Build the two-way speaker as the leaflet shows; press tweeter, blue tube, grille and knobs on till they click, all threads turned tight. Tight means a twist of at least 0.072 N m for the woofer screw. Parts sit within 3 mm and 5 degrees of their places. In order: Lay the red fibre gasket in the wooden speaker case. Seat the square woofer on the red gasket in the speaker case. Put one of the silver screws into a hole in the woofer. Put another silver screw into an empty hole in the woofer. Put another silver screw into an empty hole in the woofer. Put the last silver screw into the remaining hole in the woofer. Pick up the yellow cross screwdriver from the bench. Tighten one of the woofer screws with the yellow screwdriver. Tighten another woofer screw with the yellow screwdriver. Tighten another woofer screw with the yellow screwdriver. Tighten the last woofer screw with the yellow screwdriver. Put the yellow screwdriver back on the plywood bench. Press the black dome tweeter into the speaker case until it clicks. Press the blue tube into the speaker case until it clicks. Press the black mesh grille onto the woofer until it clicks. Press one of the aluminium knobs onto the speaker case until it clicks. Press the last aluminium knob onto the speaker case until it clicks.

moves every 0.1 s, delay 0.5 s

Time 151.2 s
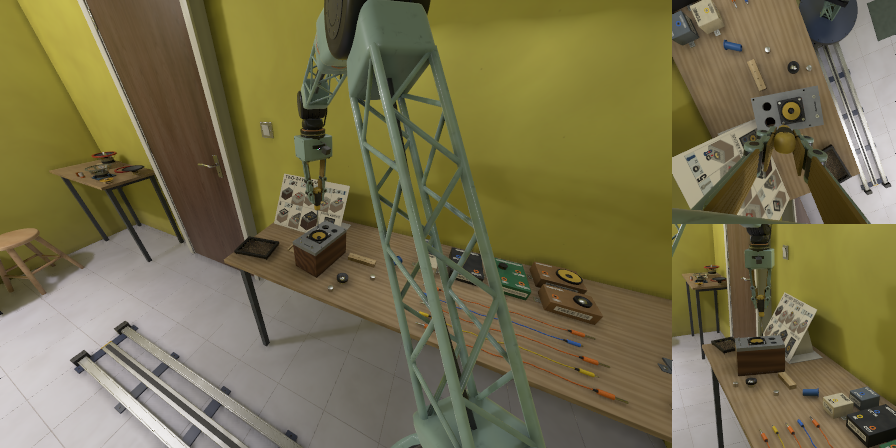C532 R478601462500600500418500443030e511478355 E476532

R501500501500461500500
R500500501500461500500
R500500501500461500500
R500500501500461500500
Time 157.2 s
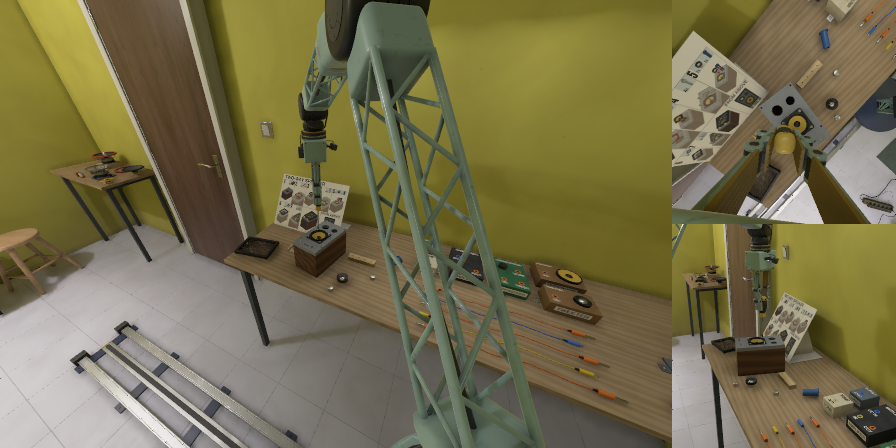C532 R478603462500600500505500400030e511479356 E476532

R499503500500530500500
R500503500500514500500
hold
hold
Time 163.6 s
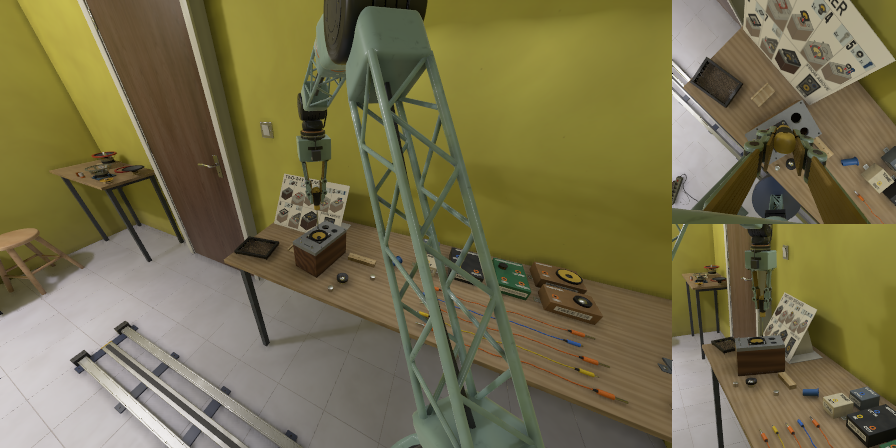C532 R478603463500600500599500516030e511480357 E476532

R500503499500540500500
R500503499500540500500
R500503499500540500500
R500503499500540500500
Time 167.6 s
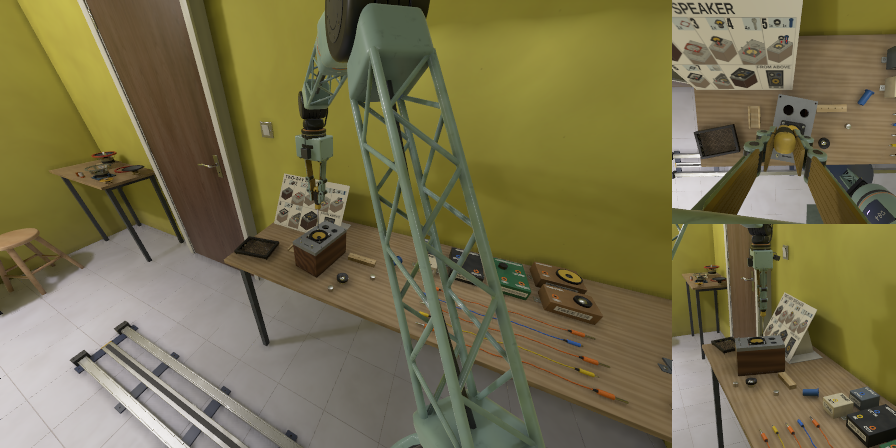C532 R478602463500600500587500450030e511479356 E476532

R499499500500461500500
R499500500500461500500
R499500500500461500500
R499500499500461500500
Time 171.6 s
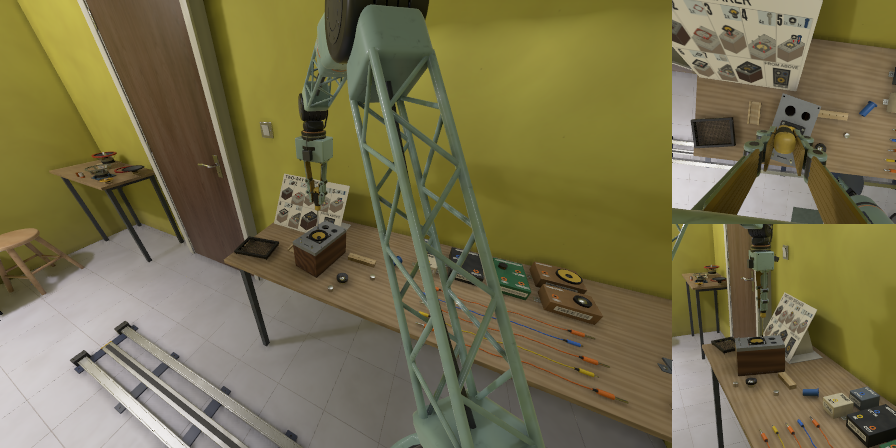C532 R478603463500600500586500449030e511480357 E476532

R500503499500540501500
R500503500500540500500
R499503499500540500500
R499503499500540500500
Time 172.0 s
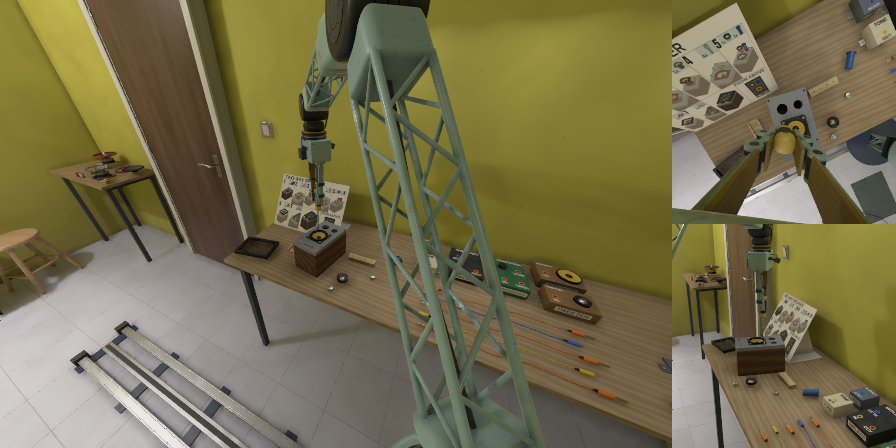C532 R478603463500600500541500409030e511479356 E476532

R500503500500540501500
R499503500500541501500
R499503500500535500500
R499503500500520500500
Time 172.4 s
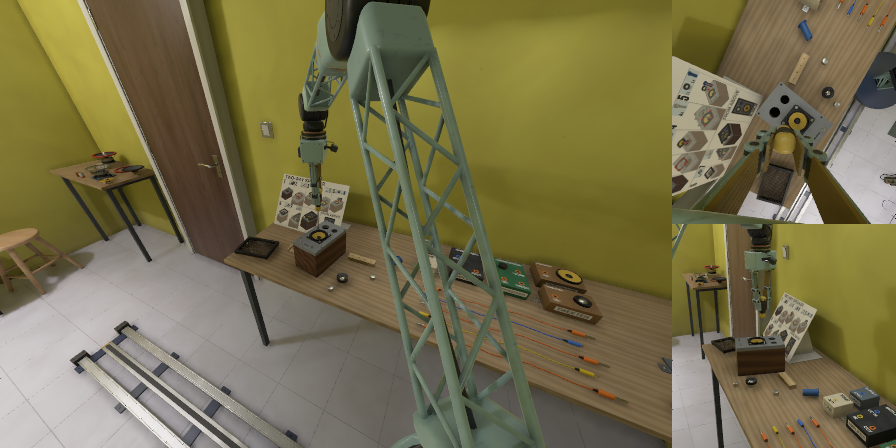C532 R478603462500600500481500402030e511479356 E476532

hold
hold
hold
R500499500
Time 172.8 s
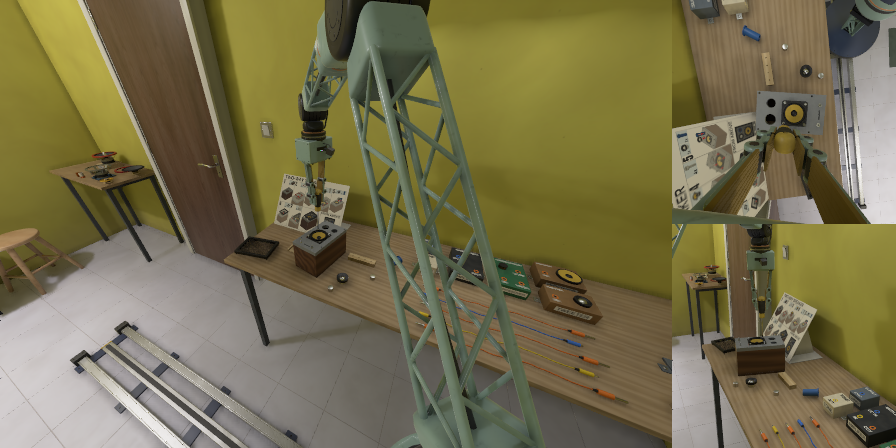C532 R478603462500600500428500430030e511479356 E476532

R500496500
R500495500
R500497500500498500500
R501499501500483500500
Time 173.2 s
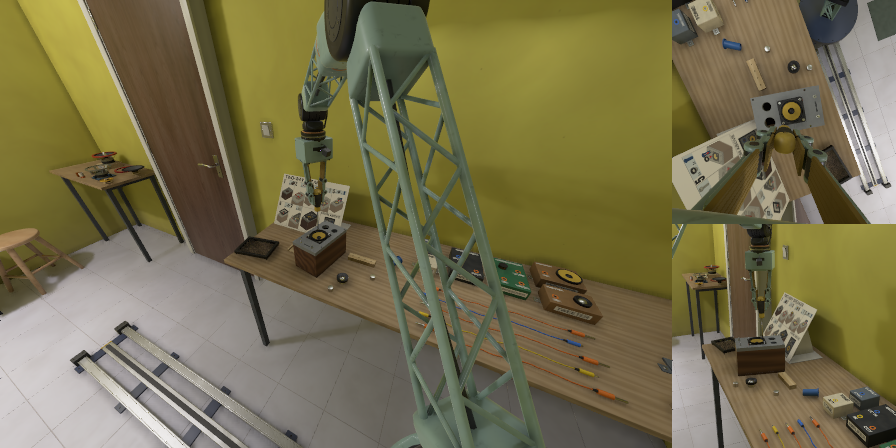C532 R478603462500600500417500444030e511479356 E476532

R501500501500468500500
R501500501500462500500
R501500501500461500500
R501499501500461500500
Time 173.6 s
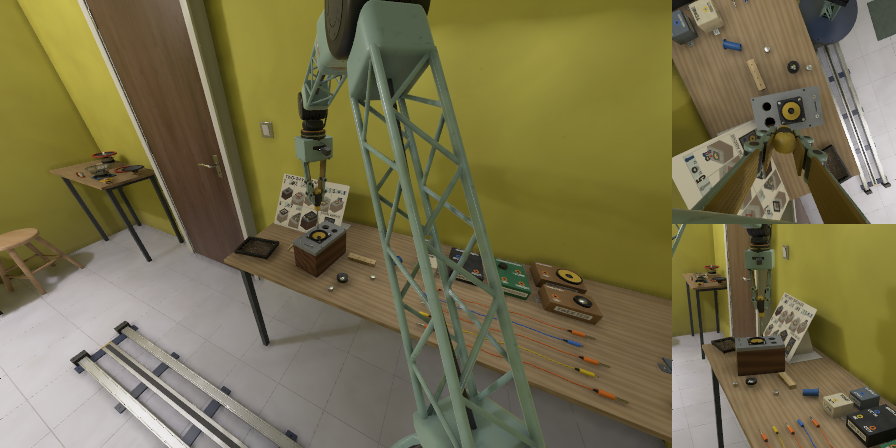C532 R478602462500600500417500444030e511479355 E476532

R500500501500462500500
R500500500500461500500
R500500501500461500500
R500499501500461500500
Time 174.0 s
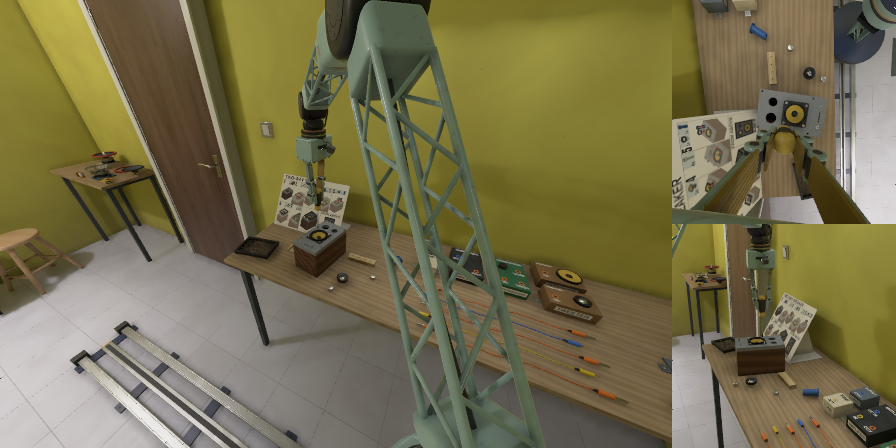C532 R478602462500600500446500416030e511479356 E476532

R500500501500461500500
R500500501500461500500
R500500501500461500500
R500500501500461500500
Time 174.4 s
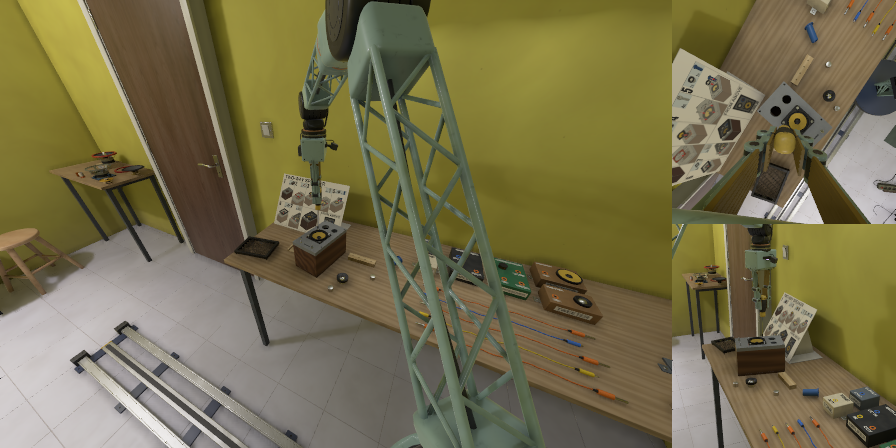C532 R478602462500600500504500400030e511479356 E476532

R500500501500461500500
R499500501500461500500
R499500500501461500500
R499500500501461500500
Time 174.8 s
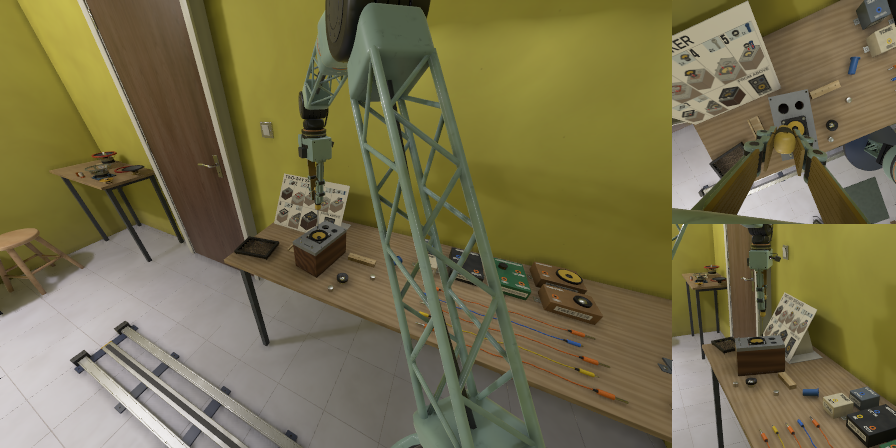C532 R478602463500600500561500420030e511479356 E476532

R499499500500461500500
R499500500500461499500
R499500500500460500500
R499499500500460500500
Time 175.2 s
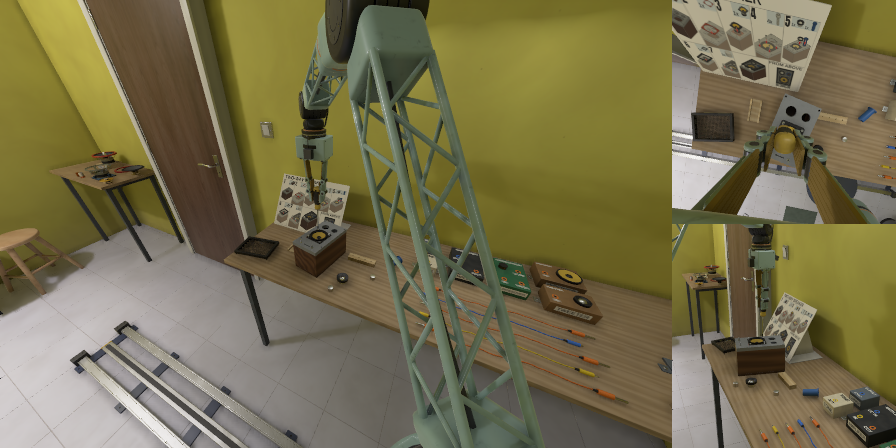C532 R478602463500600500595500470030e511480357 E476532

R499500500500461500500
R498500499500461500500
R499500499500461500500
R499499499500461500500
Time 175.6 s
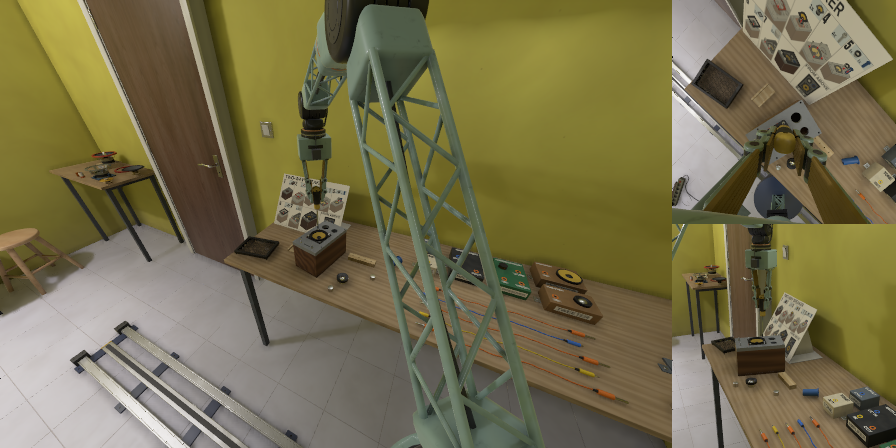C532 R478602463500600500595500530030e511480356 E476532

R499500499500461500500
R500500499500461500500
R500500499500461500500
R500499499500461500500
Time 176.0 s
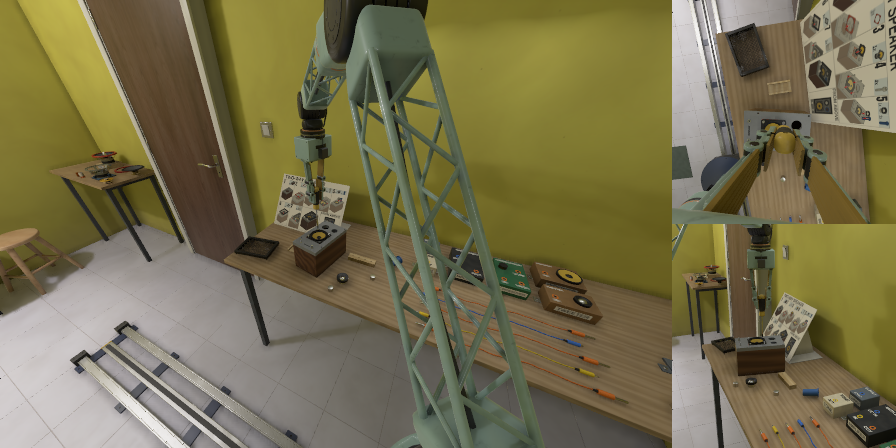C532 R477602463500600500561500579030e511480356 E476532

R500500499500461500500
R500500499500462500500
R500501499500474500500
R500501500
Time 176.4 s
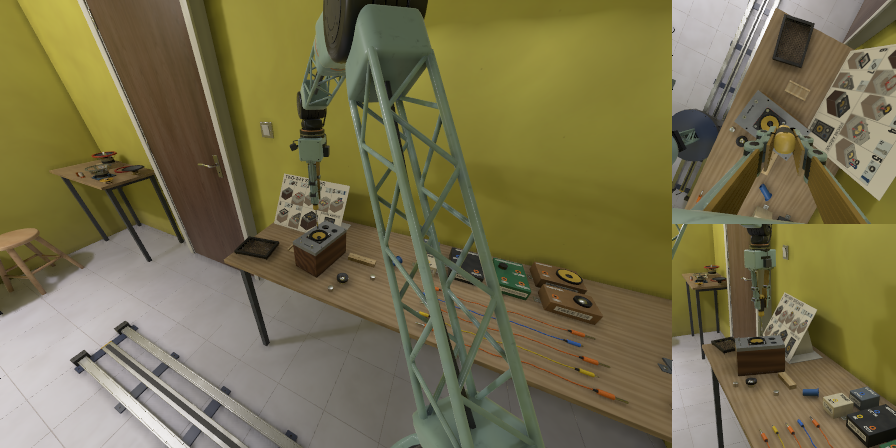C532 R477602463500600500504500600030e511479356 E476532

R500504500500499500500
R500506500500501500500
R500505501500513500500
R500503501500529500500
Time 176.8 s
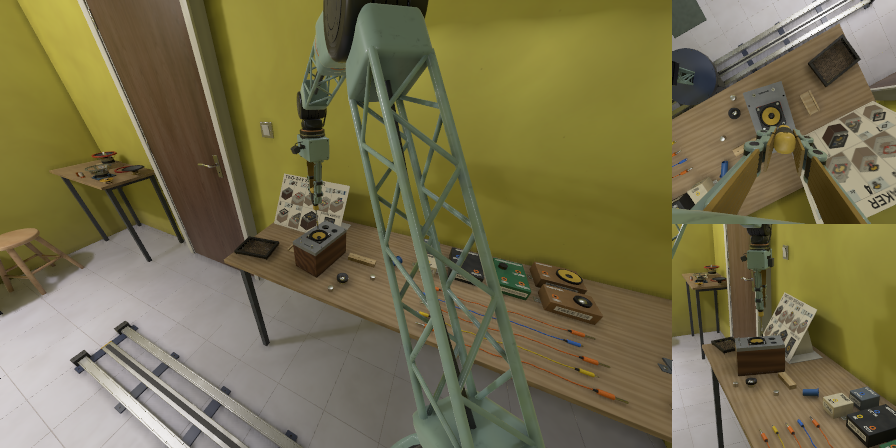C532 R477602462500600500447500585030e511479356 E476532

R500503501500538500500
R500503501500540500500
R500503501500540500500
R500503501500540500500
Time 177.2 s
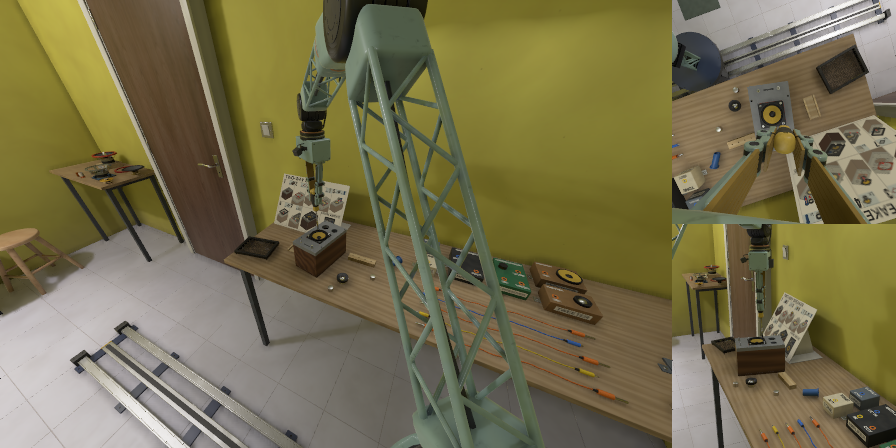C532 R477603462500600500440500580030e510479356 E476532

R501503501500540500500
R501503501500540500500
R501503501500540500500
R501503500500540500500
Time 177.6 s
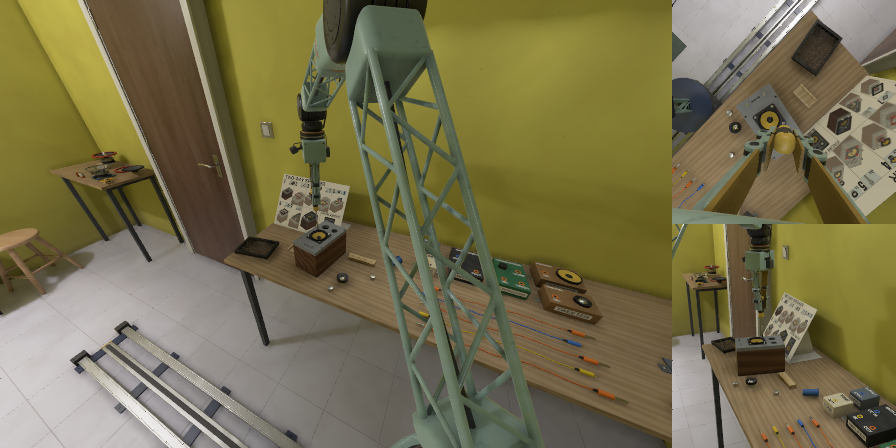C532 R477603463500600500487500599030e510480357 E476532

R501503501500540500500
R501503500500540500500
R501503500500540500500
R501503500500540500500
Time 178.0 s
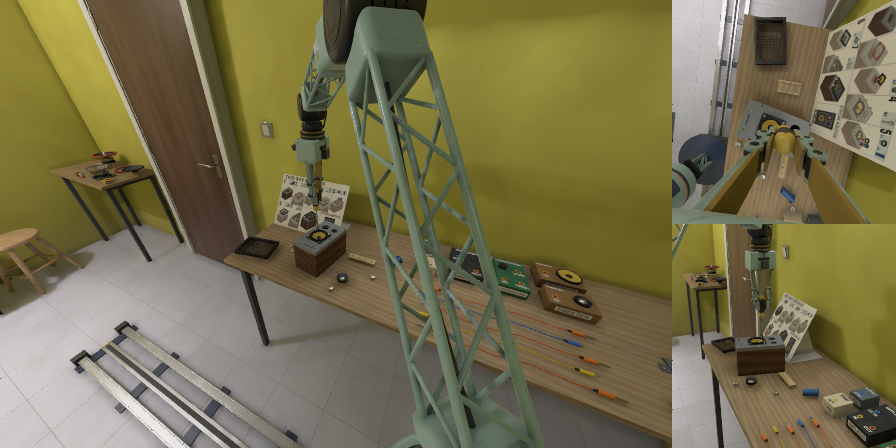C532 R477603463500600500547500588030e510480357 E476532

R501503500500540500500
R501503500500540500500
R501503499500541500500
R501503500500540501500
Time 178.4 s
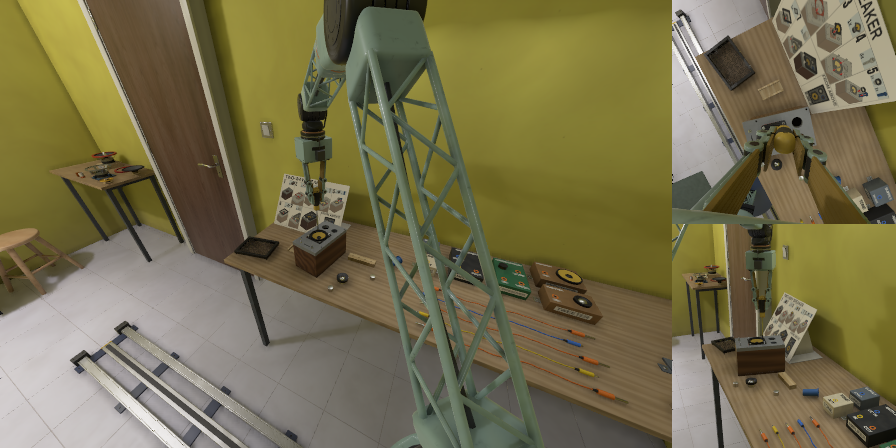C532 R477603464500600500589500546030e511480357 E476532

R501503499500540501500
R501503499500540501500
R501503499500540500500
R500503499500540500500
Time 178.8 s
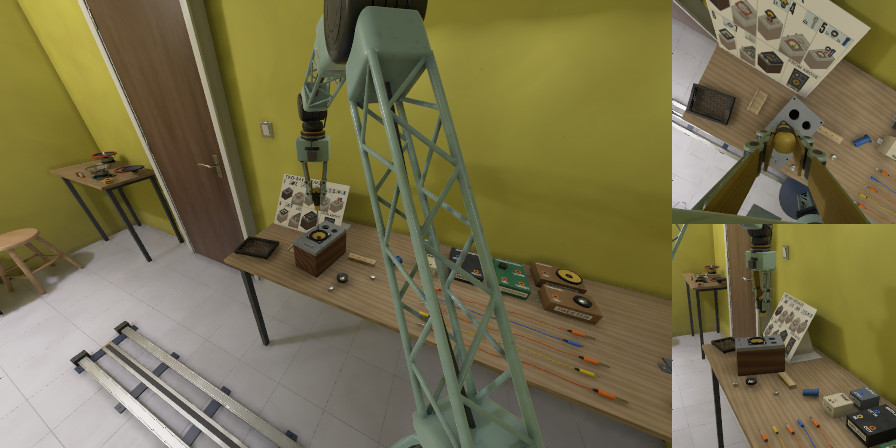C532 R478603464500600500599500486030e511480357 E476532

R500503499500540500500
R500503499500540501500
R500503499500540501500
R500503500500541501500
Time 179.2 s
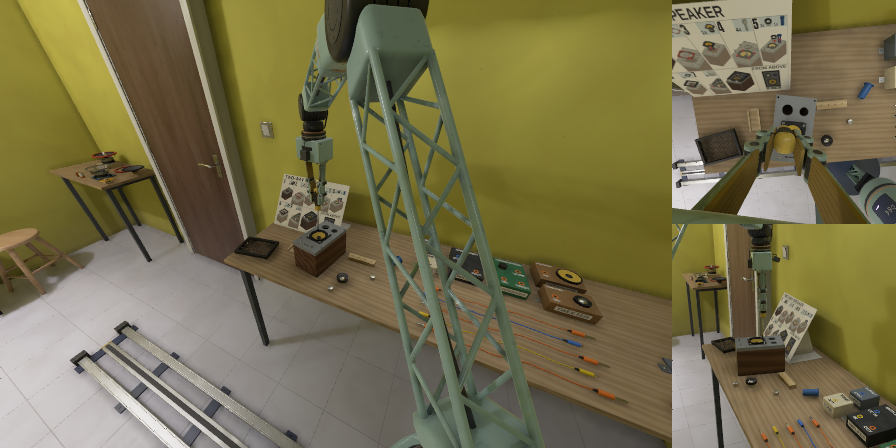C532 R478603463500600500573500432030e511479356 E476532

R499503500500540500500
R499503500500540500500
R499503499500540501500
R500503499500540501500
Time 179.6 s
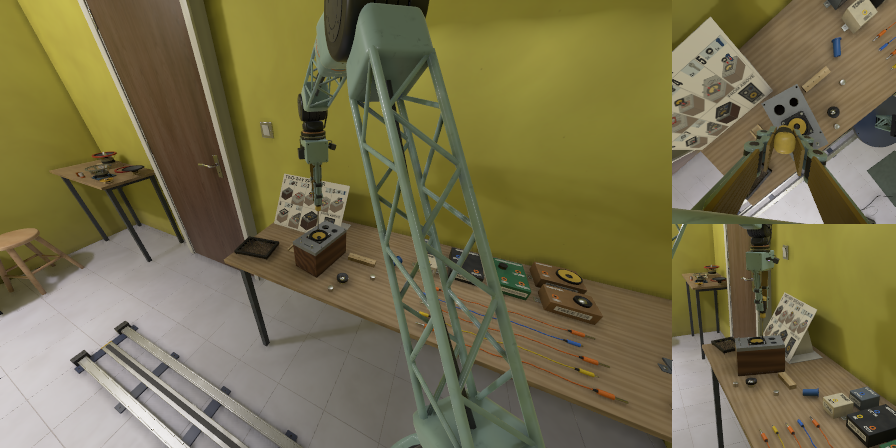C532 R478603463501600500521500402030e511479356 E476532

R499503500500540501500
R499503500500530500500
R499503500500513500500
R500503500
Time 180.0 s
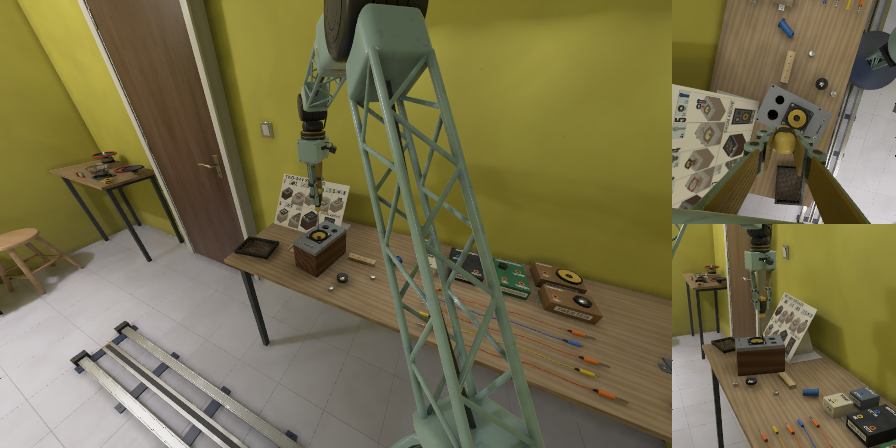C532 R478603462501600500460500408030e511479356 E476532

hold
hold
R500501500
R500497500
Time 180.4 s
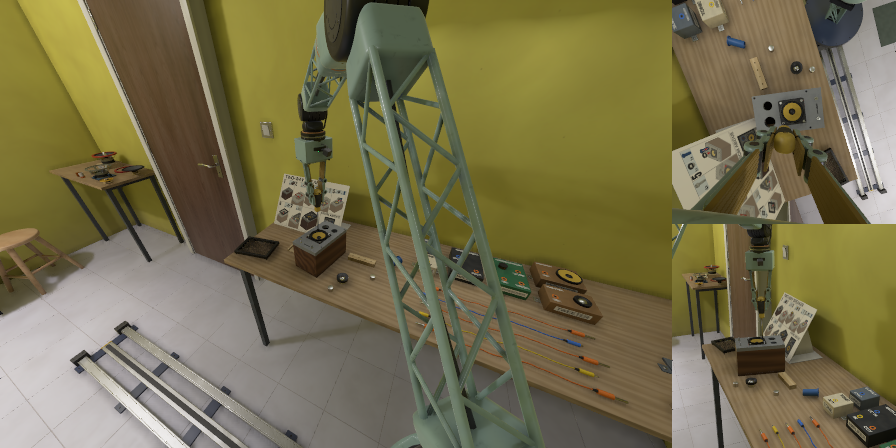C532 R478603462500600500418500442030e511479356 E476532

R500495500
hold
R501499501500490500500
R501500501500473500500
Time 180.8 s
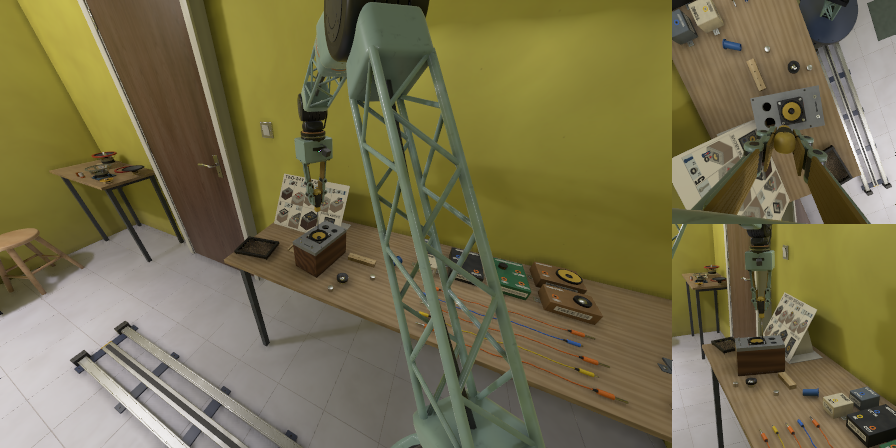C532 R478603462500600500417500444030e511479356 E476532

R501499500500463500500
R501499500500461500500
R501500501500461500500
R500500502500461500500
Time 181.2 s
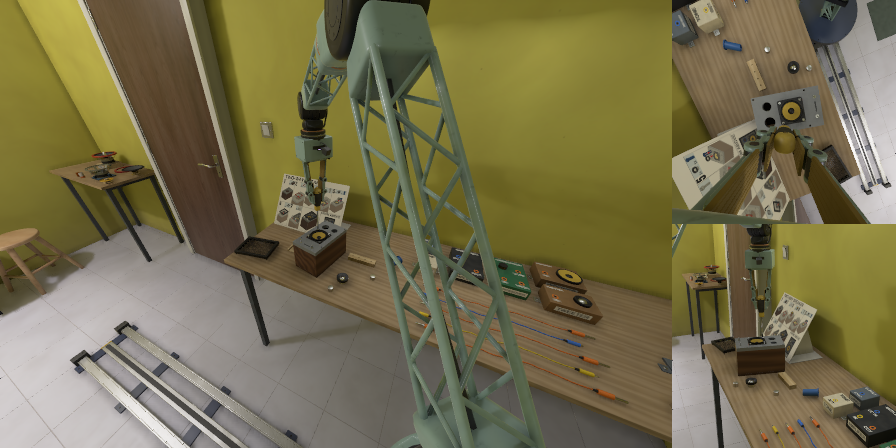C532 R478602462500600500418500442030e511479355 E476532

R500500501500462500500
R500500501500461500500
R500500501500461500500
R500500501500461500500
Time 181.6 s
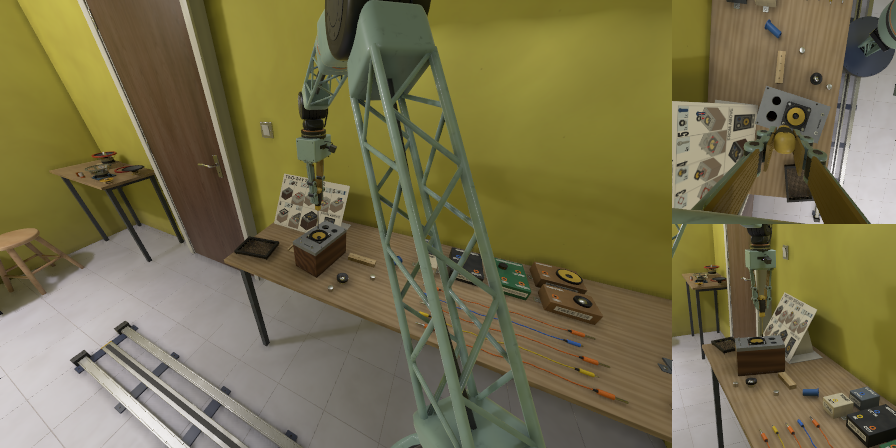C532 R478602462500600500461500408030e511479356 E476532

R500500501500461500500
R500500501500461500500
R500500501500461500500
R500500501500461500500
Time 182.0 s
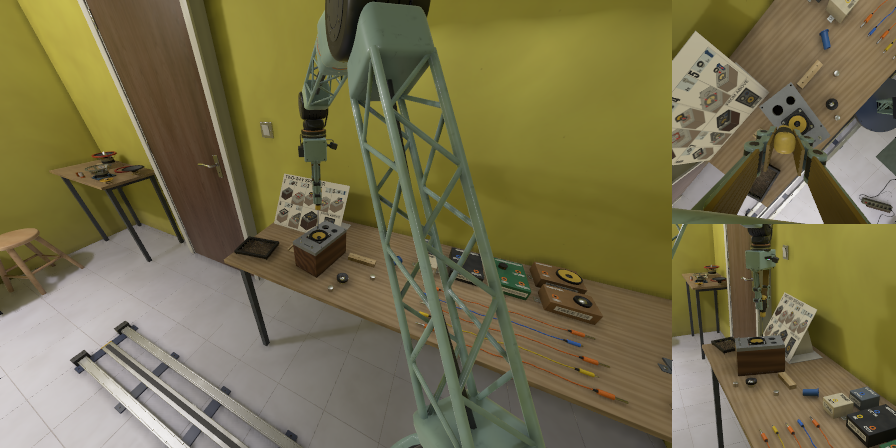C532 R478602463500600500521500402030e511479356 E476532

R499500501500461500500
R499500500500461500500
R499499500500461500500
R499499500500461500500
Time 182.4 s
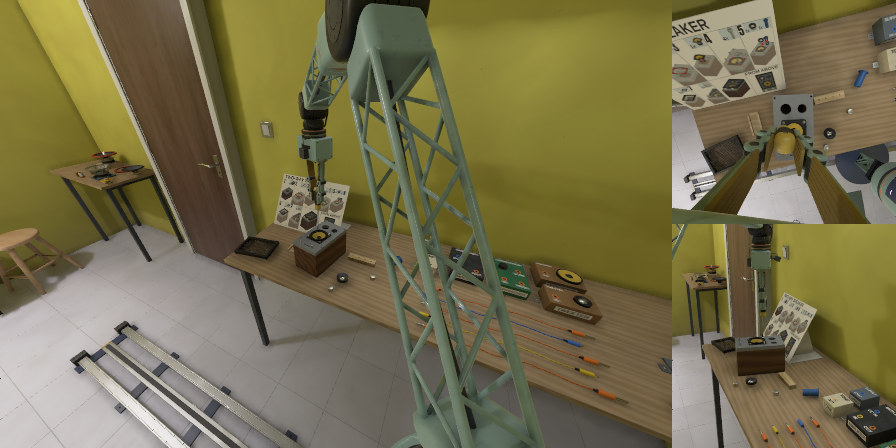C532 R478602463500600500573500432030e511479356 E476532

R499500500500461500500
R499500500500461500500
R499500500500460500500
R498500500500461500500
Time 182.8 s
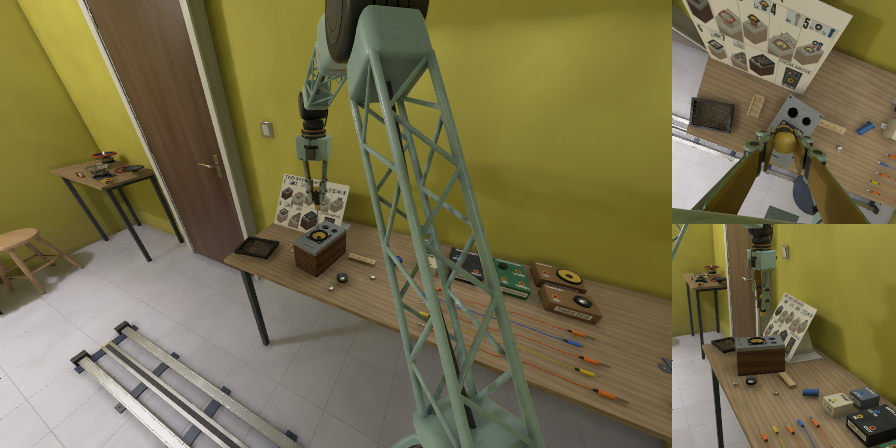C532 R478602463500600500599500486030e511480357 E476532

R499500500501461500500
R499499499501461500500
R499499499500461500500
R499500499500461500500
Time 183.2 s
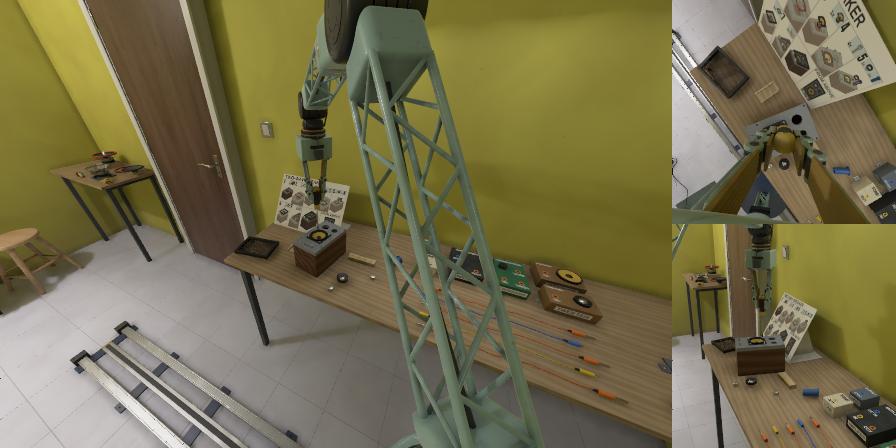C532 R477602463500600500589500546030e511480357 E476532

R500501499500461500500
R500499499500461500500
R500499499500461500500
R500500499500461500500
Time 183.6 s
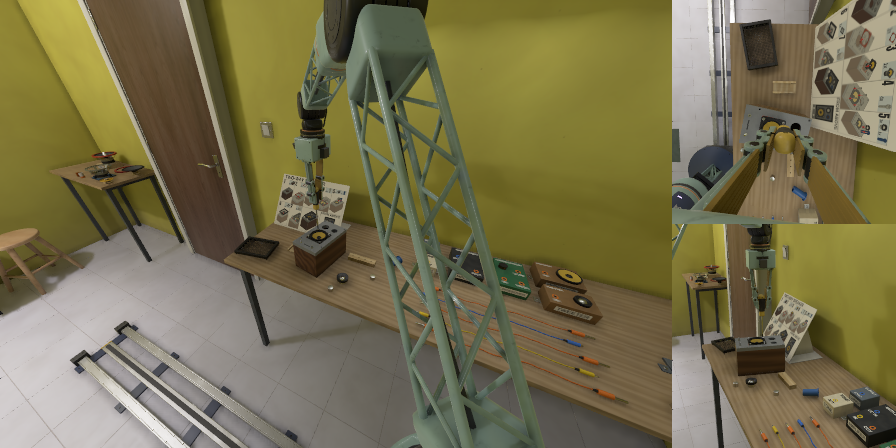C532 R477602463500600500547500588030e511479356 E476532

R500500499500461500500
R500500499500468500500
R500501499500484500500
R500503500
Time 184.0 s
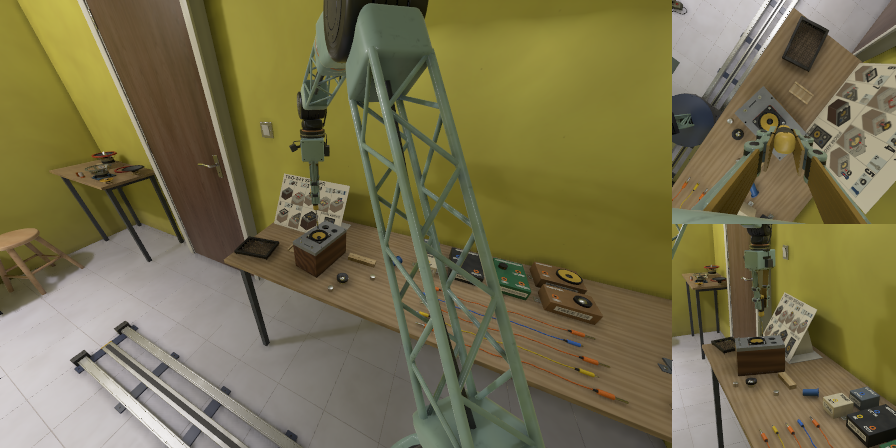C532 R477602463500600500487500599030e511479356 E476532

R500506500
R500505500500500500500
R500503500
hold
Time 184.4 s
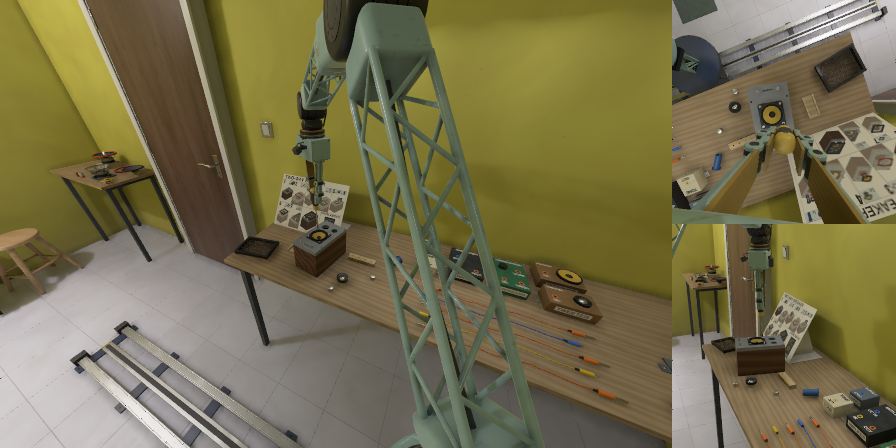C532 R477602462500600500440500580030e511479356 E476532

hold
R500504501500516500500
R500504501500531500500
R500504501500536500500
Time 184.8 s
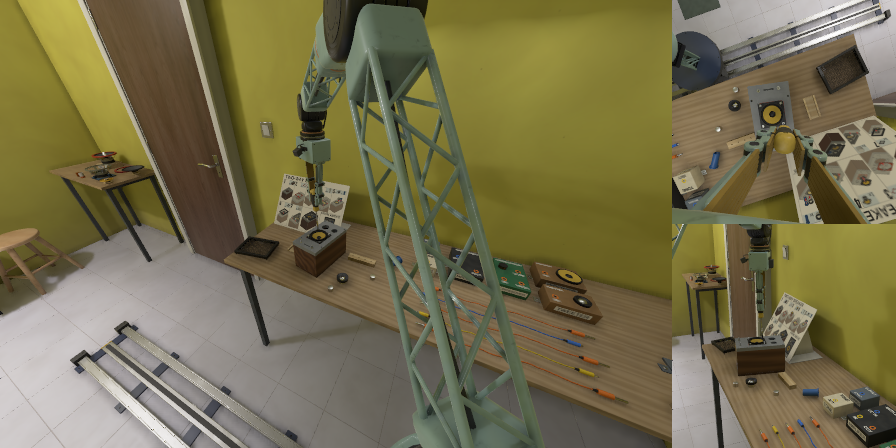C532 R477603462500600500439500580030e510479356 E476532

R500504501500537500500
R500504501500537500500
R500504501500537500500
R500504501500537500500
R501504501500537500500
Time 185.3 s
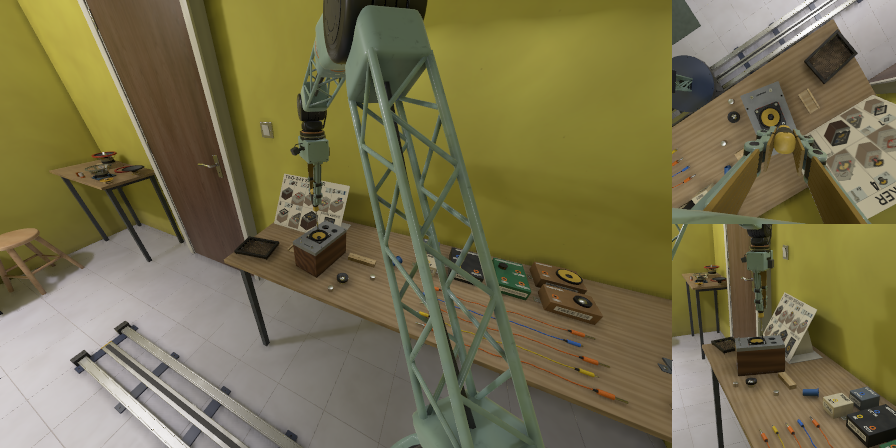C532 R477603463500600500466500594030e510480357 E476532

R501504501500537500500
R501504500500537500500
R501504501500537500500
R501504500500537500500
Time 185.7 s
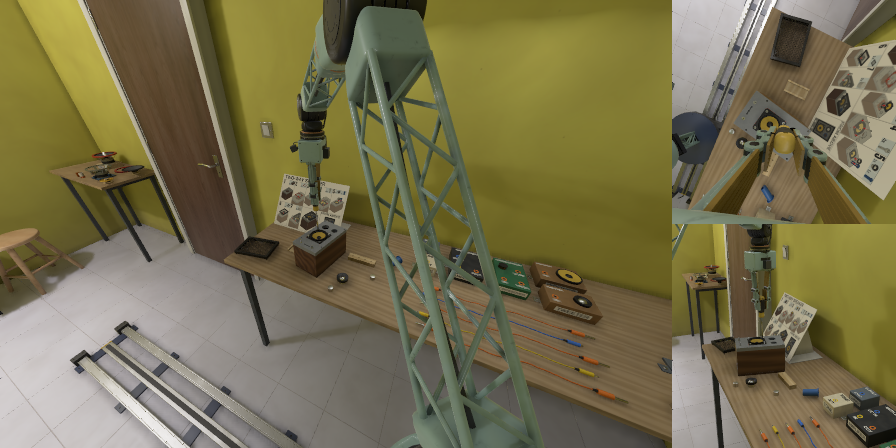C532 R477603463500600500521500598030e510480357 E476532

R501504500500537500500
R501504500500537500500
R501504500500538500500
R501504500500537500500
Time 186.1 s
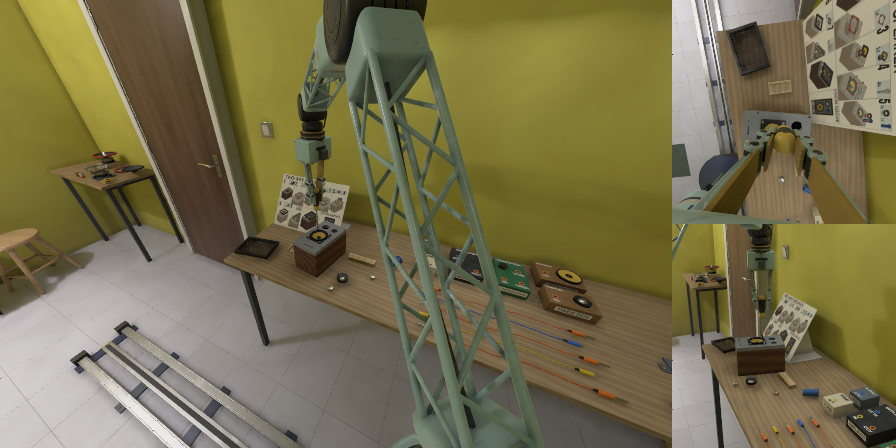C532 R477603463500600500570500571030e510480357 E476532

R501504500500537500500
R501504500500537500500
R501504500500538501500
R501504499500538501500
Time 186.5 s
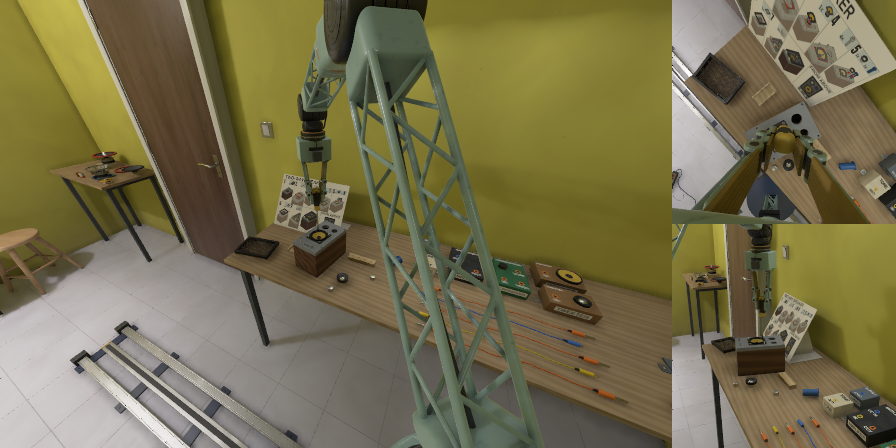C532 R477604464500600500597500522030e511480357 E476532

R501504499500537500500
R500504499500536500500
R501504499500528500500
R501504500500518501500
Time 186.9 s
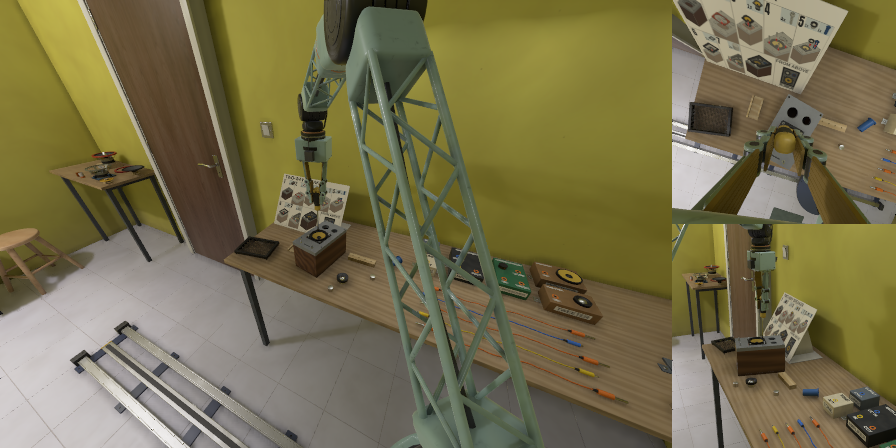C532 R478604463500600500594500467030e511480357 E476532

R500504500500515501500
R499500500500496500500
hold
R500500500
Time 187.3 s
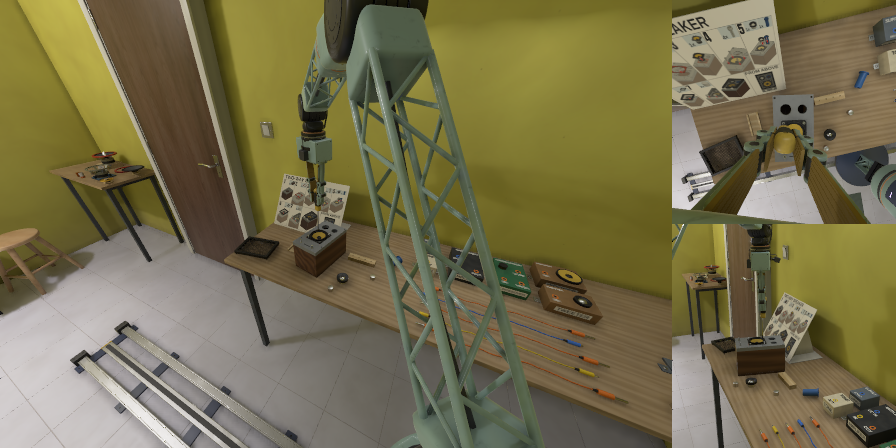C532 R478604463501600500565500424030e511480357 E476532

R501500500500500500500
hold
R500501500500509500500
R500503500500525500500
